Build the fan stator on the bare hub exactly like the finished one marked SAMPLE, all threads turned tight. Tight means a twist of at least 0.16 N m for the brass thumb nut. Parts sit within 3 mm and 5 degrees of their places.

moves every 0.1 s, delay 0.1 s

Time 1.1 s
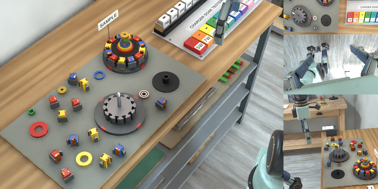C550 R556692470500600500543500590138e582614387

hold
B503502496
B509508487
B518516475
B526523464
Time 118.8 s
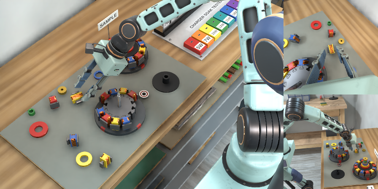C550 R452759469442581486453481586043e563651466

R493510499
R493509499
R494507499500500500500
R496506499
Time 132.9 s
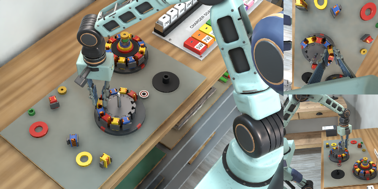C550 R466754456501600499402501518019e537635442

hold
hold
R500501500500500501511
hold
hold
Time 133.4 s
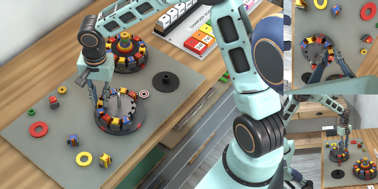C550 R466755456500600499402500518026e537635442

hold
hold
hold
R500492500
R497484501500502500500
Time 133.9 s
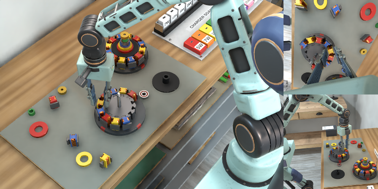C550 R466754456500600499402500518030e537635442

R487481502500510500500
R474484504500519500500
R457491507500531499500
R445497509500540499500
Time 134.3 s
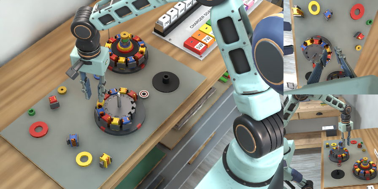C550 R460747457500600499405500532030e535635440

R439501510501544500500
R443502510501543500500
R455508508501534501500
R470515505501522501500
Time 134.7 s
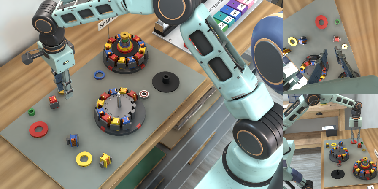C550 R436747461502600500442501582030e515648439

R485515503501512501500
R494512502
R499507501
hold
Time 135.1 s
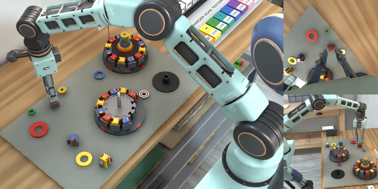C550 R427753463501600500461500592030e507657438

hold
hold
hold
R500504501
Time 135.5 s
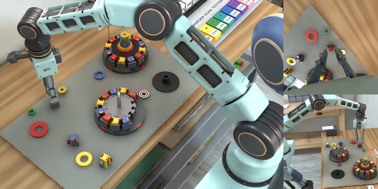C550 R427753463501600500461500592030e507656438

R500508501
R500511501e500505505
R499509501
R500506501
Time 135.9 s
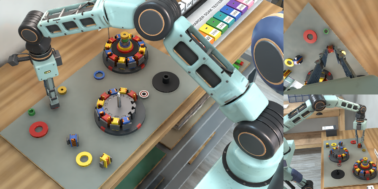C550 R427757463501600500460500592030e507658439

hold
hold
R500500500500501501470
hold
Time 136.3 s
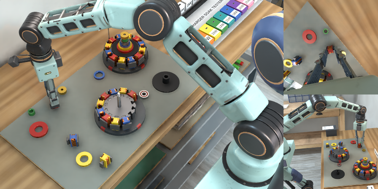C550 R427758463501600500461500592030e506659440

R500500500500500500500
hold
hold
hold
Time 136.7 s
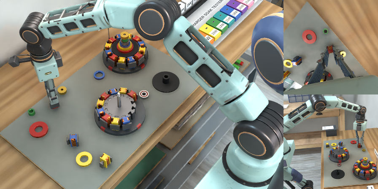C550 R427758463500600500461500592019e507658440

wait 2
R501495499
R504489497500499500500
R511480493500497500500
R519473489500496500500
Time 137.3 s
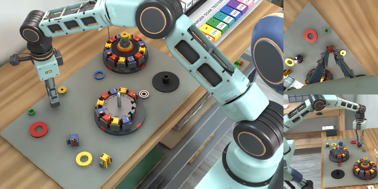C550 R429755462500600500460500592019e508656439

R526468486500494500500
R531469484499493499500
R533471483499493499500
R534474483500493499500
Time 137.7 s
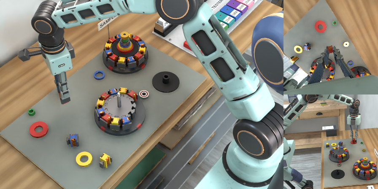C550 R440742456500600500452500588019e518643436

R535483484500493499500
R535492486499493499500
R535498488499492499500
R535499489499492499500
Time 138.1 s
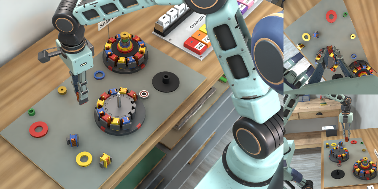C550 R455736450500600500443500582019e532630430

R535500491500493499500
R535500492500493499500
R536500493499493499500
R537500494499493499500
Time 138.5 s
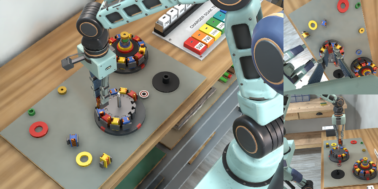C550 R470736446500600500434500575019e542623424

R537500496500493500500
R536501497500493500500
R532507498500494499500
R526513498500495499500
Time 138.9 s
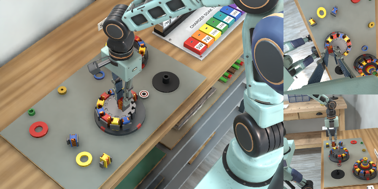C550 R486736444500600500426500568019e553618416

R516517499499497499500
R508518500
R502515500
R500508499
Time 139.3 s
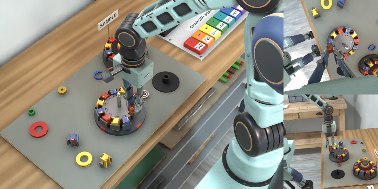C550 R492744444501600499424501565019e554617416

R500503500
hold
hold
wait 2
R500499500501499501500
